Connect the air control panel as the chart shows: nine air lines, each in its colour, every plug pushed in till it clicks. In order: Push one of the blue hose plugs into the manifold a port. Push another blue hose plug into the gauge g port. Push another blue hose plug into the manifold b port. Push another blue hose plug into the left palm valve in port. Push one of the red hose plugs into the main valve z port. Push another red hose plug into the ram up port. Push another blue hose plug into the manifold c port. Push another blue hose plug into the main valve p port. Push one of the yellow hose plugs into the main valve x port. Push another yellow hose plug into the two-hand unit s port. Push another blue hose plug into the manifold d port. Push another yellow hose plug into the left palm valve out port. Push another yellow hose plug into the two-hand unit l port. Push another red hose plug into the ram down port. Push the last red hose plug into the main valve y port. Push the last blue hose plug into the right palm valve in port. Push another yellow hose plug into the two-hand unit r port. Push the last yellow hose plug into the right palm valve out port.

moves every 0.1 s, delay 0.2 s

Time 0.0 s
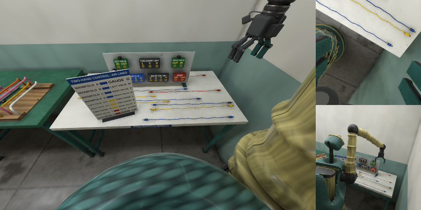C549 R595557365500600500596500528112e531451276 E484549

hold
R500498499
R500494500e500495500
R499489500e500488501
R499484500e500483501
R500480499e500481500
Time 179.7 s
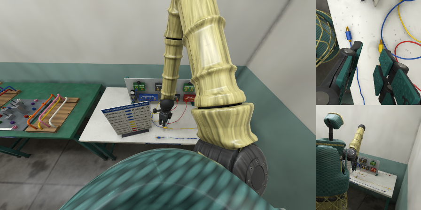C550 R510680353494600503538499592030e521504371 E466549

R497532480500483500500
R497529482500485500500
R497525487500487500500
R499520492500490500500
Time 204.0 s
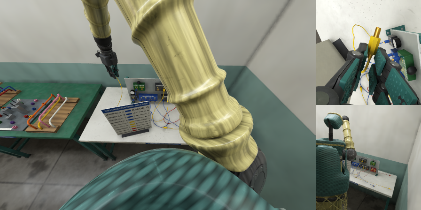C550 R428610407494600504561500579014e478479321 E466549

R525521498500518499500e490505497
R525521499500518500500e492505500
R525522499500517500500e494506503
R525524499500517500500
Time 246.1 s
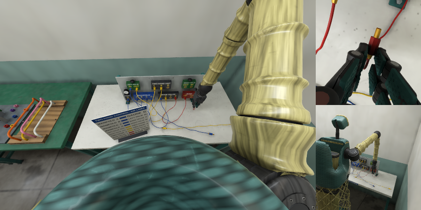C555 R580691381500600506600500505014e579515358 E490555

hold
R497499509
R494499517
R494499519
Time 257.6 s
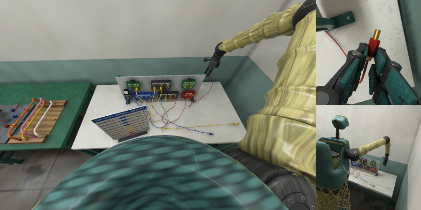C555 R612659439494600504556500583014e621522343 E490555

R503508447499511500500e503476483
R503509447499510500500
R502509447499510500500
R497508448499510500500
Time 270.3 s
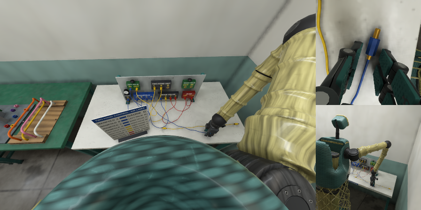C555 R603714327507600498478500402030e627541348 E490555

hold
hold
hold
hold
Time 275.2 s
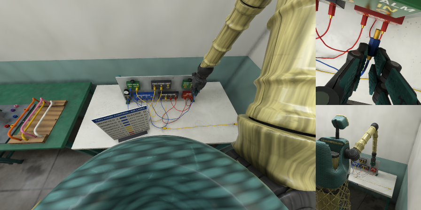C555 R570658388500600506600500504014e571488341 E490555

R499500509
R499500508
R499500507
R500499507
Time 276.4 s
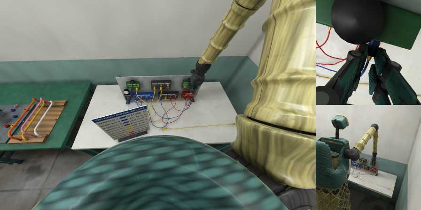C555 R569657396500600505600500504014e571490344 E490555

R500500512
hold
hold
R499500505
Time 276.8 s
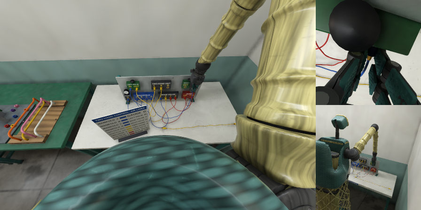C555 R569657397500600505600500504014e571491344 E490555

R499500502
R499499500
R499499499
R499499499
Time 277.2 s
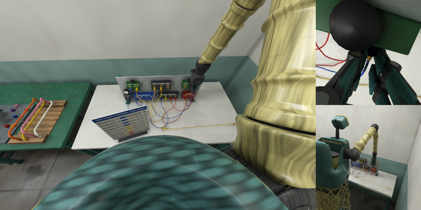C555 R569657396500600506600500504014e570490343 E490555

hold
R499499499
hold
R499499499500499500516
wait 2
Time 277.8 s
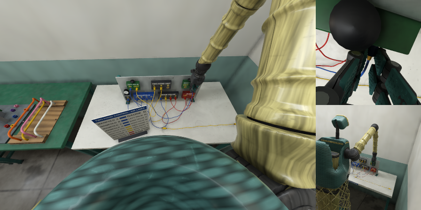C555 R569657396500600506600500505014e570490343 E490555

hold
R500499499
R500491495
R500482491
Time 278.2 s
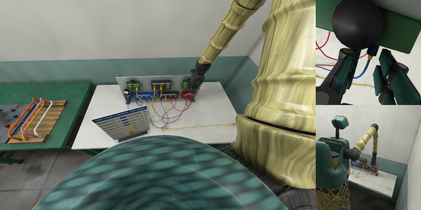C555 R569657396500600506600500505030e571490343 E490555

R500476488
R500475487
R500481490
R500488494
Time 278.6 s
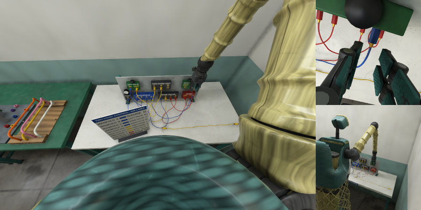C555 R569648391500600507600500505030e571482335 E490555

hold
R500498500
hold
hold
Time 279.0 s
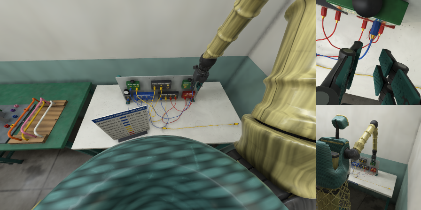C555 R569645389500600507600500505030e571479332 E490555

Re505501499
Re512501498
Re518502498
Re521503498
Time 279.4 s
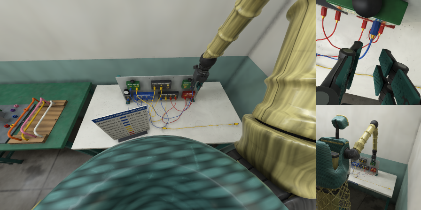C555 R570644389500600507600500505030e574479332 E490555

Re522504497
R499500499e523504497
Re524505497
Re526506497
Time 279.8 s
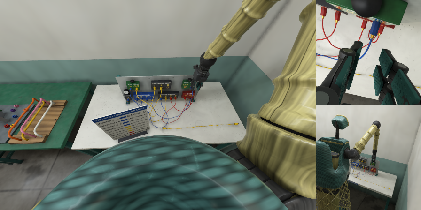C555 R569644389500600507600500505030e583481331 E490555

Re528507497
R500500500e529509496
Re531511496
Re533513495
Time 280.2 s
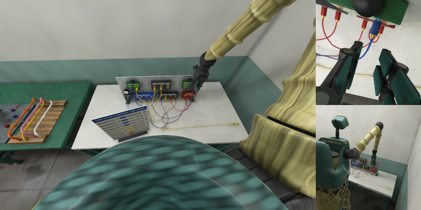C555 R569645389500600507600500505030e595484329 E490555

Re535515495
Re537518495
Re530515496
hold
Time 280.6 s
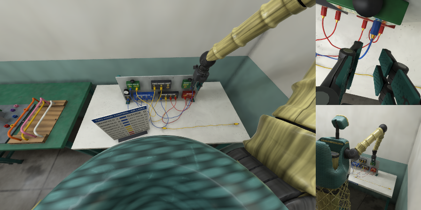C555 R569644390500600507600499505030e611490327 E490555

hold
hold
hold
R500500499
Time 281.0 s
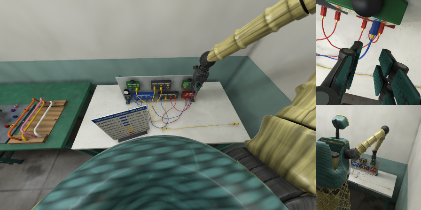C555 R569645390500600507600500505030e614492326 E490555

R498497497500499500500
R493489493500495500500
R484484485500490500500
R476484474500486500500e502490487
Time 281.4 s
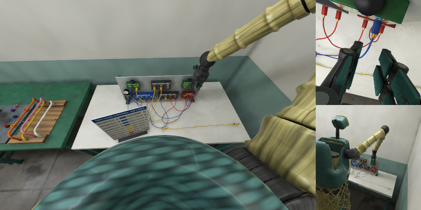C555 R568643388500600507600500508030e614491324 E490555

R470487468500483500500e499490489
R467493465500482500500e493490494
R466499465499482500500e487491499
R465503464499482501500e483493504
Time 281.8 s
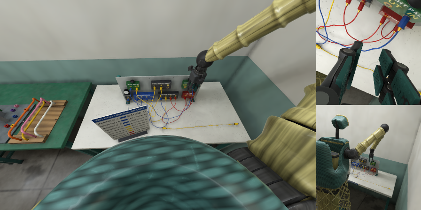C555 R556637375498600507595499533030e612486320 E490555

R467510465499482501500e479496510
R469518467500482500500e472499518
R473527471500482500500e464504525
R476534476499482501500
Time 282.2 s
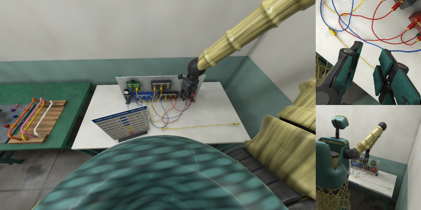C555 R542641360497600506582499557030e601483325 E490555

R480539480499482501500e455516536
R483542482500482501500e463525538
R486544483500482500500e482538539
R487545484500482500500
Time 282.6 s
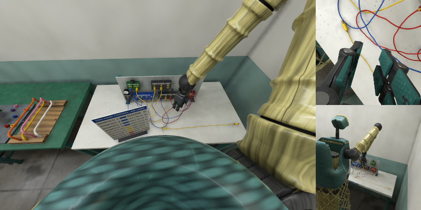C555 R533658350495600504563500578030e582490340 E490555

R486544485500482501500
R486544484500482501500
R486543484500482500500
R486542485500483500500
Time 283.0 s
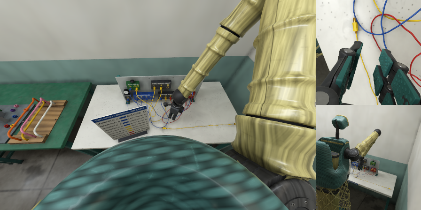C555 R526678343494600502538501592030e580512357 E490555

R488538487500485501500
R492533490500487501500e490538517
R495525494501490500500
R497516497501495500500
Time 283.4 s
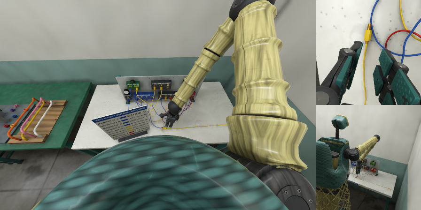C555 R521695337493600500515501599030e575533367 E490555

R498509498500498500500
hold
hold
hold
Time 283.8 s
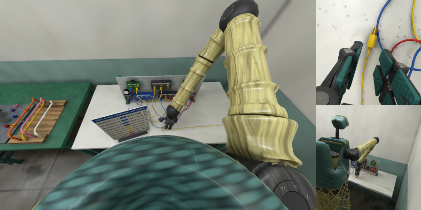C555 R520700336493600500510500599030e573538369 E490555

R508502500500500499492
R516504500500499498500
R519509500500498498500
R518515499500498498500
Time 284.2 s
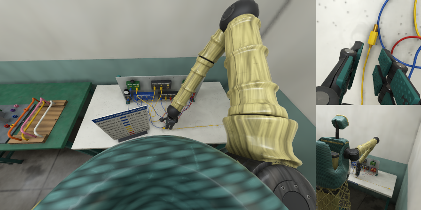C555 R524701337495600500510500600022e575538369 E490555

R512521499
R504523500e500523506
R497520500e493521506
R491515501e492517505
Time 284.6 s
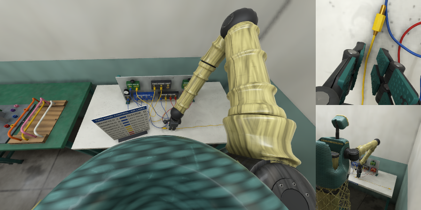C555 R529710336496600500508500600022e577547371 E490555

R485508501e487510504
R481502501e481504503
R483499501e484501502
R488499501e490501501
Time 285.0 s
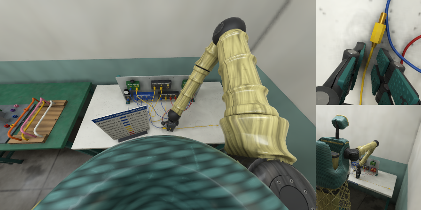C555 R523714337496600500508500600022e571551373 E490555

Re495501500
R499500500
hold
hold
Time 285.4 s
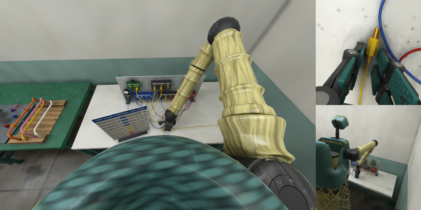C555 R520714337496600500508500600022e568551373 E490555

R500499500500497502500
R501498500500494503478
R501498500500495502500
R500499500500498501500
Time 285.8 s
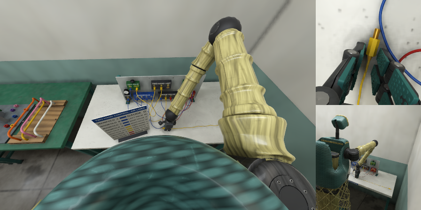C555 R520713337494600500503500600020e570551373 E490555

R499500500
hold
hold
R500490500
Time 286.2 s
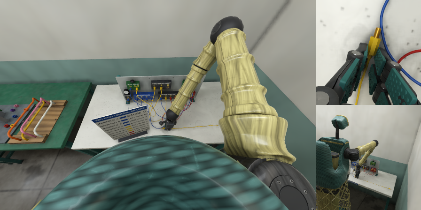C555 R520713337493600500502500600014e571551373 E490555

R499479500
R499467501
R499460502500501500500
R500462503500506500500
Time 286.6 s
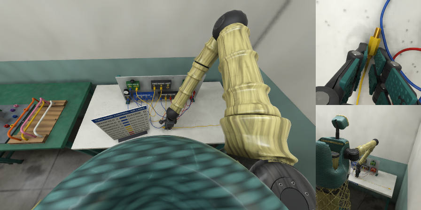C555 R520705337493600500502500600014e571541371 E490555

R500468504499511500500e501464487
R500470505499514500500e503467487
R500470507500516500500e506469485
R500470507500517500500e508470484
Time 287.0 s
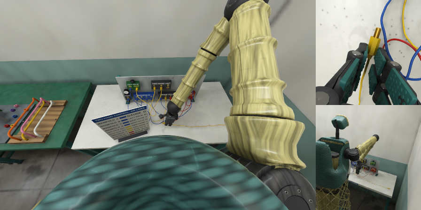C555 R520690339493600501516501599014e573525365 E490555

R500471507500518500500
R500471509500518500500
R500471510500517500500
R500471510500517500500
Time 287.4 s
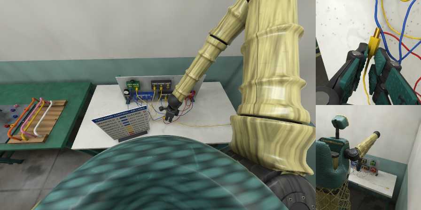C555 R520676343493600503542500591014e577512357 E490555

R500471510499517500500e496468479
R500471510499517500500
R500471511500517499500
R501472513500517499500
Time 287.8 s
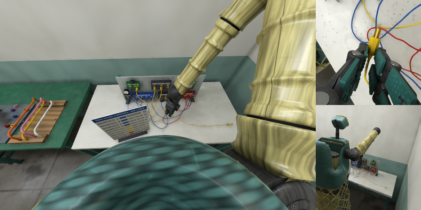C555 R521663348494600504565501576014e578498348 E490555

R501474515500517500500
R502477518500517500500e516488485
R502480522500517500500e518494489
R502485526500517500500e514498493
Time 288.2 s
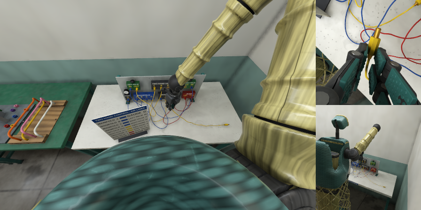C555 R521652354496600506583500556014e581489340 E490555

R502491528500517500500
R501497530500518500500
R501502530500518500500
R502508528501516500500e492508510
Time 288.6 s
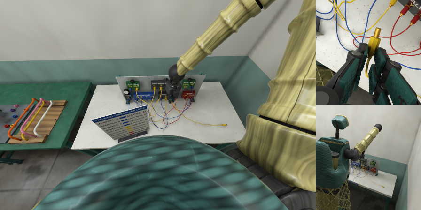C555 R522647366497600506595501532014e585489338 E490555

R502513524501515500500
R501515517501513500500
R500516510500510500500
R499514505500505500500
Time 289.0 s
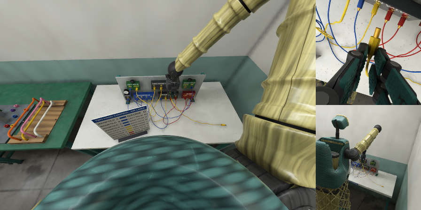C555 R523652377499600507600501509014e581493343 E490555

R500511503501502500500
R500506501
hold
hold
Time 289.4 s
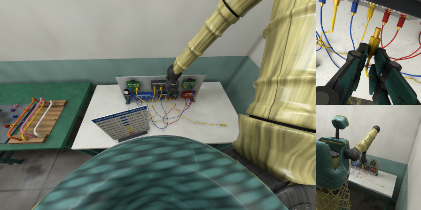C555 R523657379499600507600501504014e576495346 E490555

R500499500
hold
R499500503499500500500
R497500508498500500500e512509505
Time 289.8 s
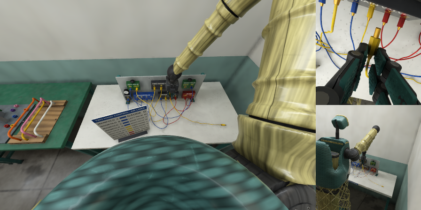C555 R523657379499600507600501504014e576495346 E490555

R496499512498500500500e514512506
R496500515498500500500e513513506
R496500516498500500500e510513506
R497499514e507509505
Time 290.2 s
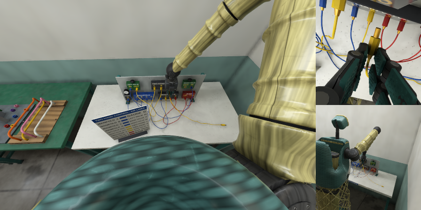C555 R521657384499600504600501504014e581500349 E490555

R498499511
R499499509
R500500507
R500500505
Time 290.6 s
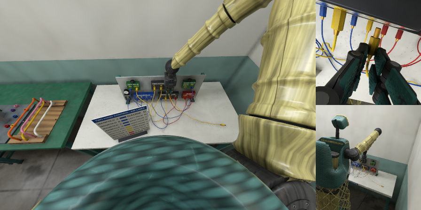C555 R521657389499600503600501504014e583503350 E490555

R499500504
R499500504
R499500506
R500501506
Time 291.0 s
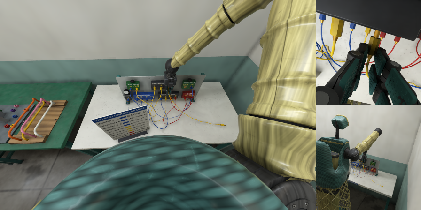C555 R521657391499600503600501504014e583504351 E490555

R500501505
R500501504
hold
hold
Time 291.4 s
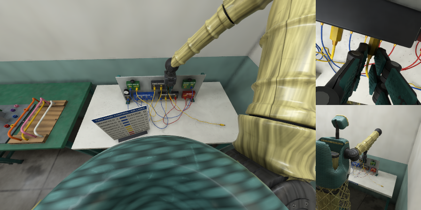C555 R521657393499600503600501504014e584504351 E490555

R500500504
R500499507
R500499508
R499500510501500500500
R499500511
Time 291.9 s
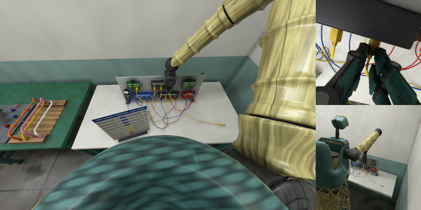C555 R521657393499600502600501504014e585506352 E490555

R499500511
hold
hold
R500500505e499498499
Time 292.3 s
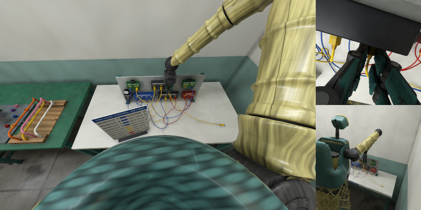C555 R521657395499600501600501504014e585507353 E490555

R500500502e499497498
R500500500
R500499499
hold
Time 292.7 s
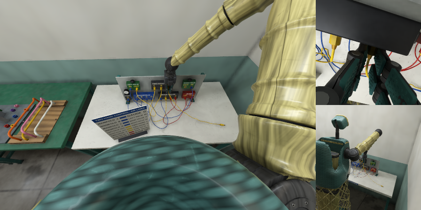C555 R521657394499600502600501504014e585506352 E490555

R500499499
hold
hold
R500499499500500500516
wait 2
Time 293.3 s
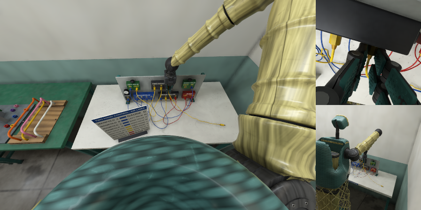C555 R521657394499600503600501505014e585506351 E490555

hold
R500496497
R501488493
R508482488500502500500
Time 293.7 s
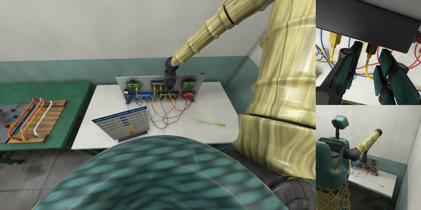C555 R521656393499600503600501504030e585505351 E490555

R519481483501506500500e515481481
R531485480500511500500e520481478
R540491481500515500500e522482477
R544496482500517499500e521485478
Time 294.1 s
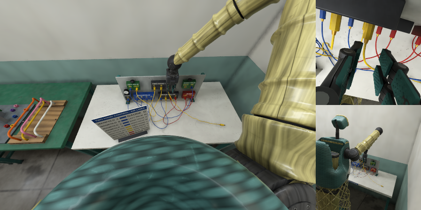C555 R527649387499600504600501498030e592497343 E490555

R545498482500517499500
R545499482500517499500
R546499482500518499500e518488479
R546499482500518499500
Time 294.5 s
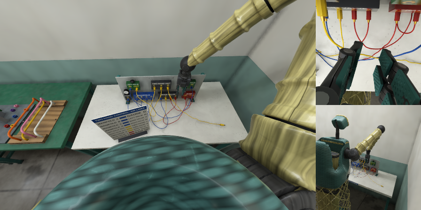C555 R546647379500600504596501473030e600490333 E490555

R547500483500517499500
R546500483500517499500e516491479
R545499482500518499500
R546499482500518499500
